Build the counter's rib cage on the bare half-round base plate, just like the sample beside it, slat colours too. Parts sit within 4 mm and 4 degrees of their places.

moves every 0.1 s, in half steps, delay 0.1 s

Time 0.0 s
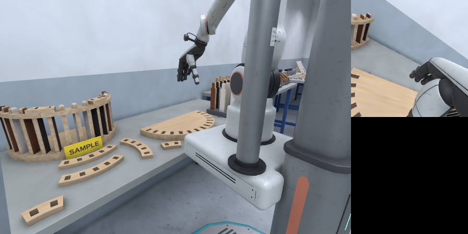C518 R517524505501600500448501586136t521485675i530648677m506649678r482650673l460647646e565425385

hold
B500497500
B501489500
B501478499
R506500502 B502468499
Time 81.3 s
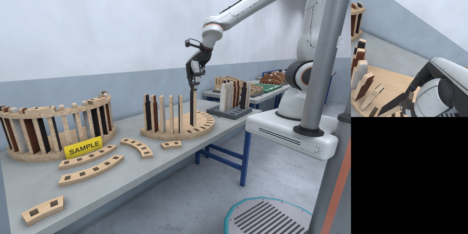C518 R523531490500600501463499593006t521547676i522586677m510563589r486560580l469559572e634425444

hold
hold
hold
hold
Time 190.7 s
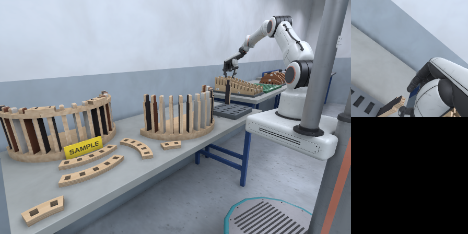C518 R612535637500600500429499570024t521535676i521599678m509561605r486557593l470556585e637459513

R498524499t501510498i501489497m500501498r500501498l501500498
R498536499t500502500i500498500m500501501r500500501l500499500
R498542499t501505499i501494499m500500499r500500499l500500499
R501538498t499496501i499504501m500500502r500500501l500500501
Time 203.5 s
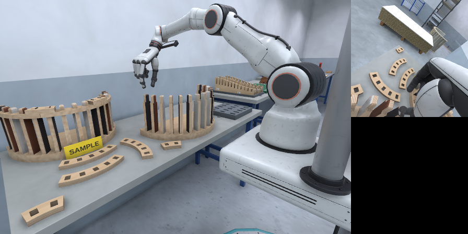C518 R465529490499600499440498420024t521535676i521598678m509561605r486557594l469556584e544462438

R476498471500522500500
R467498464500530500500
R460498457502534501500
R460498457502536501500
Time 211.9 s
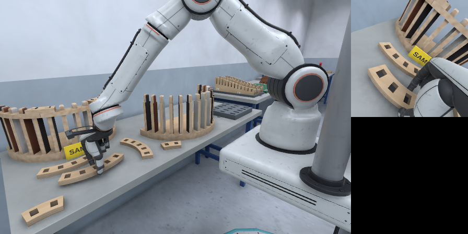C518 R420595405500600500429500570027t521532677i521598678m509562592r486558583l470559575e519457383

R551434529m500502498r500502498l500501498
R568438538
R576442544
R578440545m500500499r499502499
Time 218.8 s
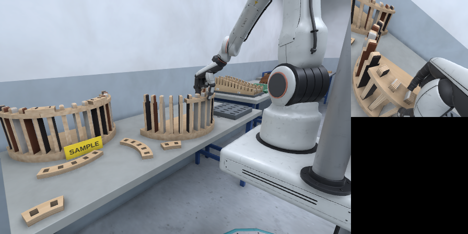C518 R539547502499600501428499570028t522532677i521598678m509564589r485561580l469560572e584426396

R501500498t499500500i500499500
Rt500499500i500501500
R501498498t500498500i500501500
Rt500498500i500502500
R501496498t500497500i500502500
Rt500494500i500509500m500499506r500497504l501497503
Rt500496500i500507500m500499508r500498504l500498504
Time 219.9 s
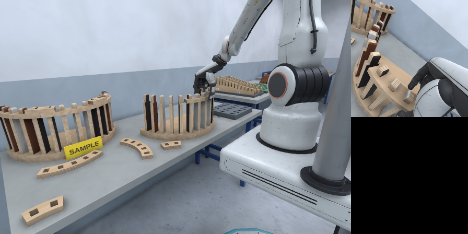C518 R539547502499600501428499570039t522525677i521608678m509563601r486558589l469556580e585426396

R500464497r500500503l501500502
R498446496m500500502r500500503l501500502
R489436492t500499500i500501500r500500502l500500502
R469446481r500499502l501500502
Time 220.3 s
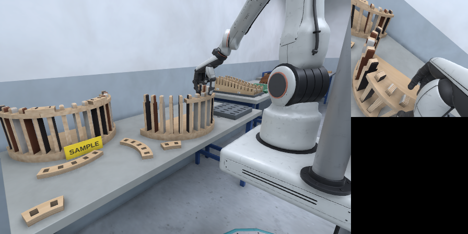C518 R539538501499600501428499570039t522524677i521608678m509562605r486558592l469556582e585426392

R450466467500500497500
R428484456501500496500l501499501
R414494449502500497500
R412500445
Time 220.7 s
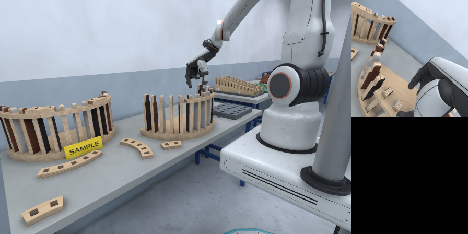C518 R526531494502600502429500570040t522524677i521609678m509562606r486557594l470556584e586425384

R410500447503500500500
R409500445501500498500
R410500444501500498500
R410500447503500500500
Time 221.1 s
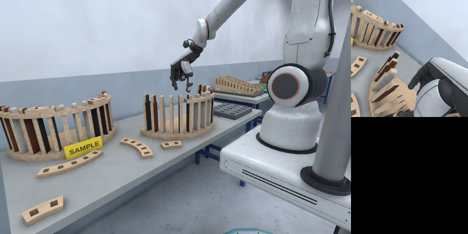C518 R505532482504600504429500570040t522524677i521609678m509562606r486557594l470555584e586425382

R412502448
R412512448500500500500
R412524448501500498500
R415538450501500498500
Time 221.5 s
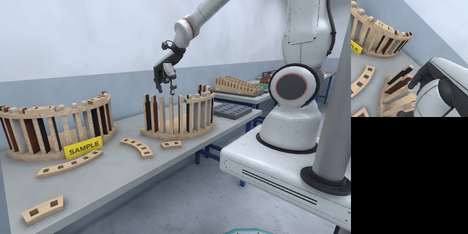C518 R485534470506600506428500570040t522524677i521609678m509562606r486557594l470555584e583425385

R421544452
R421548452502500501500
R422548455503500500500
R422546455503500500500
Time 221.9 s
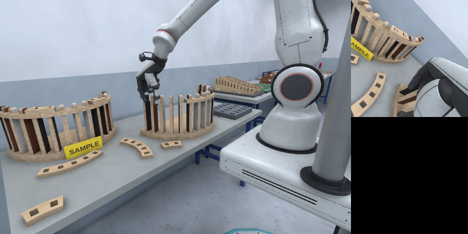C518 R467544459508599508428500570040t522524677i521609678m509562606r486557594l470555584e571427390

R420548453
R420548453503500500500
R422546455
R420546453503502500500
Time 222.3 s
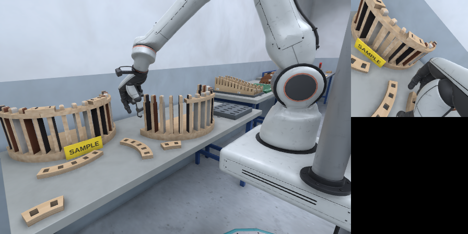C518 R449555449510599510428500570040t522524677i521609678m509562606r486557594l470555584e555432393

R422546455
R422546455502500501500
R422544455501498498500
R422544455
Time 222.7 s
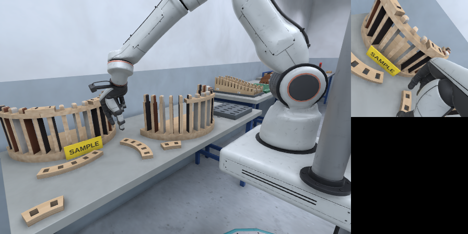C518 R430565438511599511429500570040t522524677i521609678m509562606r486557594l470555584e538441393

R422544455502500501500
R422544455503500500500
R420546453503500500500
R420546453
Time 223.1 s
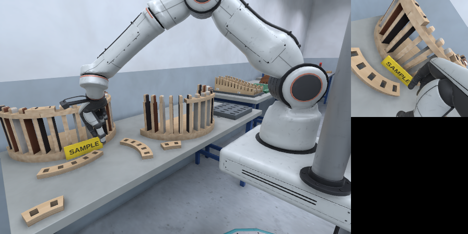C518 R413576428514598513429501570040t522524677i521609678m509562606r486557594l470555584e522455390

R422544455502500501500
R428540459503500500500
R435536464
R452526474502498501500
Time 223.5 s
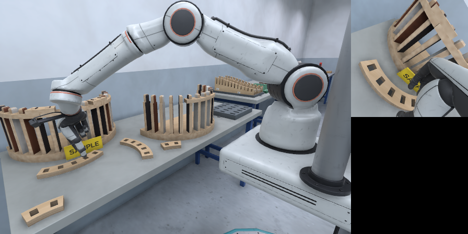C518 R396586418516598514429501571040t522524677i521609678m509562606r486557594l470555584e508473385

R472514485
R487504494
hold
hold
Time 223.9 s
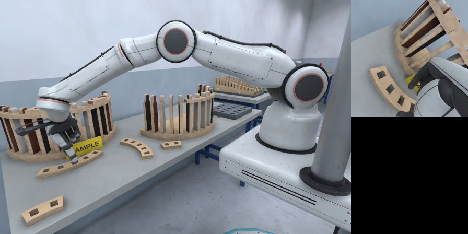C518 R390590415516598515429501570040t522524677i521609678m509562606r486557594l470555584e504484383

hold
hold
hold
R504496501
hold
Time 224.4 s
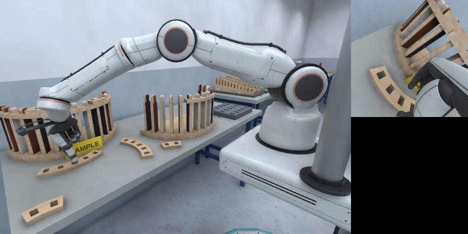C518 R390590415515598515429500570040t522524677i521609678m509562606r486557594l470555584e504484383

hold
hold
R505508506
R509520511500502500500
R507534510
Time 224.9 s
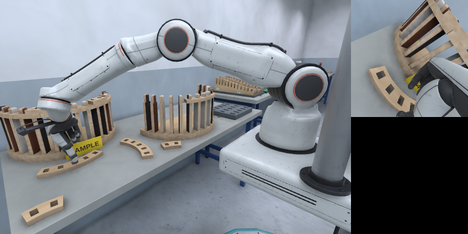C518 R390590415515598515429500570040t522524677i521609678m509562606r486557594l470555584e504484383

R504536505t500504500i500497500
R503532502t500506500i500495500
R502524501i500495500
R502510501t500505500i500495500
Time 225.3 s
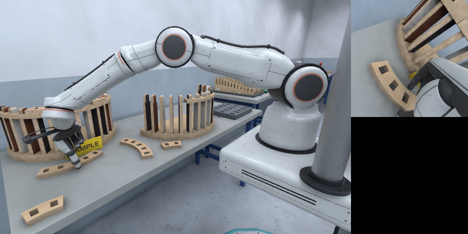C518 R391598417515598515429501571036t522527677i521607678m509562606r486557594l470555584e502488384

R504506498t499505500i500495500
R504506498500500500500i500495500
Rt500500499i501494500
Rt501499500i501494500
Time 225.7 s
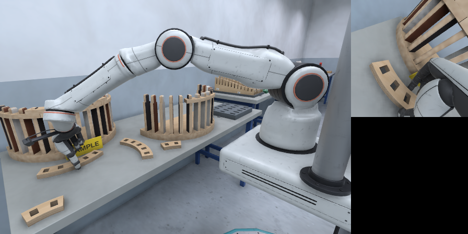C518 R391599417514598515429499571030t521531677i521603678m509562605r486557594l470555584e502489384

Ri501493500
hold
Ri500492499
R508504499i500491499
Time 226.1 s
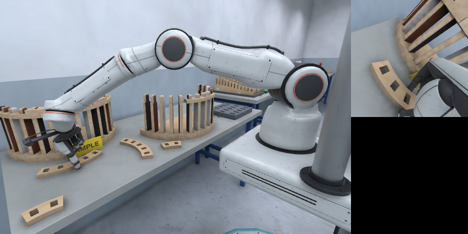C518 R390599417514598516429499571030t521530677i521600679m509562605r486557594l470555584e502489384

R508490499t500503500i500495499
R510470500t500508498i501492498m500500498r500501498l500500499
R516444509500504500500t501515497i502489497m500499495r500500496l501500496
R528426520500510500500t501516497i502487497r500500496l501501496
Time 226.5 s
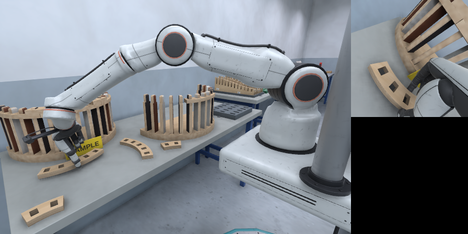C518 R392595417515598515429500571028t521530677i521597678m509562604r486557593l470555584e503486384

R546424532498516499500t501514498m500500495r500500496l501501496
R560426543498518499500m500500495r500500496l501501496
R567426550498520499500r500501496
R567426550500522497500m500500496r500501496l500501497
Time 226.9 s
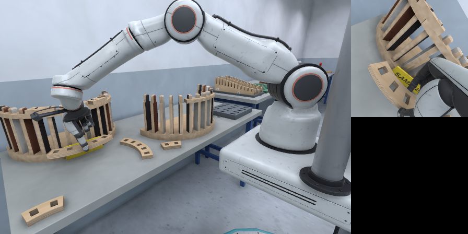C518 R402579425515598513438499579027t521531677i521597678m509561597r486557587l470557578e509472386

R569426551501522498500m500500496r500501496l500501497
R569428548501522498500
R570426550500522497500m500501496r500501496l500501497
R569426548500522497500
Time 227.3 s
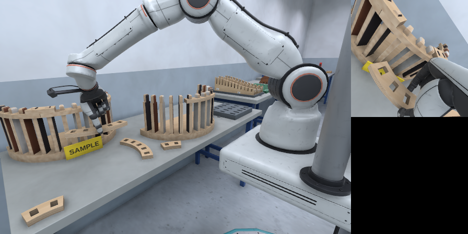C518 R416564436517598510452499588027t521531677i521597678m509561593r486558583l470558575e519458389

R569426551500522497500
R567426550501522496500m500502498r499502498l500501499
R569426551501522496500
R569428548500522497500
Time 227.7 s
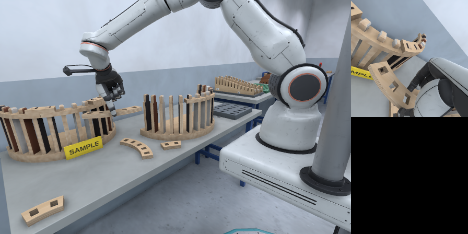C518 R431548447519598507467500595028t521531677i521597678m509564590r486559580l469559572e529448392

R570428550501522498500
R571432552501522498500
R576444556500524497500
R581460559500526497500
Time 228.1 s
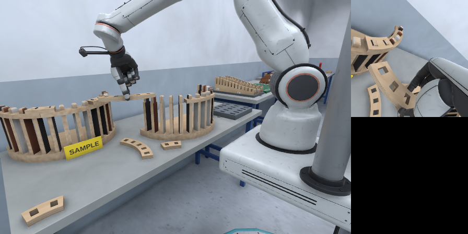C518 R446533458519598503484500599028t521531677i521597678m509564589r486560580l469559572e539440394

R584480564500528497500
R589496568501530496500
R589510568502530497500
R585516563501528498500
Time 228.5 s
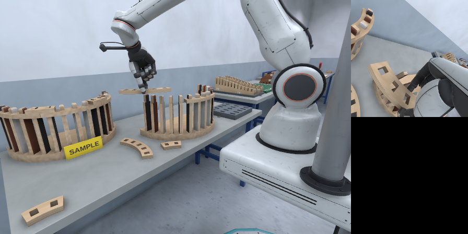C518 R464530472520598499505500600028t521531677i521597678m509564589r486560580l469559572e546437398

R578518555501524498500
R566514549501520498500
R548510536501516498500
R533506523501510498500
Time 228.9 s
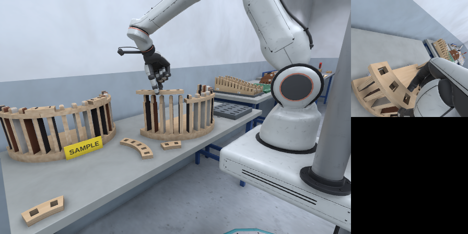C518 R479534484519598495522501597028t521531677i521597678m509564589r486560580l469559572e550436402

R516502509
hold
R501498498501500498500
hold
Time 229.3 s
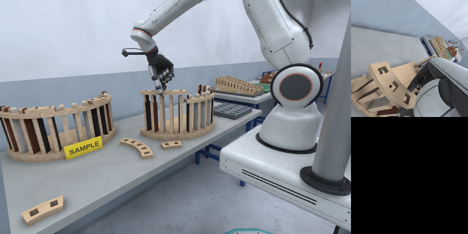C518 R482535486520598495525500597028t521531677i521597678m509564589r486560580l469559572e551436403

R502498501
R500498503502500501500
R500500503505500503500
R499502502505500503500
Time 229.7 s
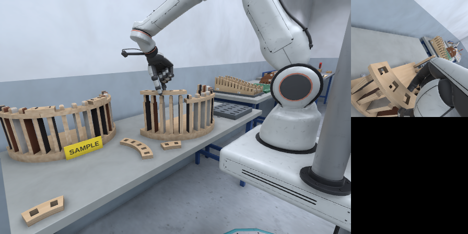C518 R482535486519598496525499597028t521531677i521597678m509564589r486560580l469559572e550437404

R499502502502502504500
R502504501
R502506501502500501500
R503508500
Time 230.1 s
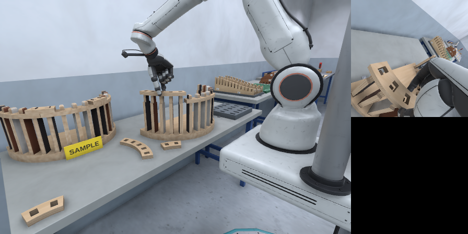C518 R481536487517598497526498597028t521531677i521597678m509564589r486560580l469559572e550436403

R503510500
R503512500
R503512500
R503506500
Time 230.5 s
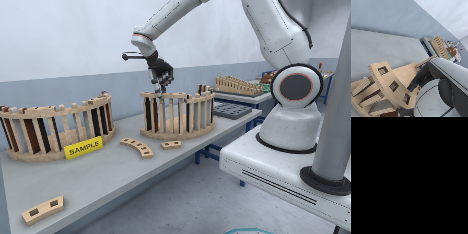C518 R481539487517598498526498597028t521531677i521597678m509564589r486560580l469559572e550437404

R503500500
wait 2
R500500500
R499504502
R500512500
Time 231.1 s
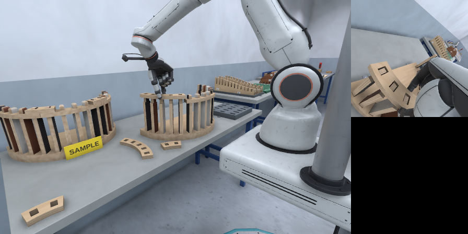C518 R481540487517598498526498597028t521531677i521597678m509564589r486560580l469559572e549437404

R501518498
R503520500
R503520500
R506516499
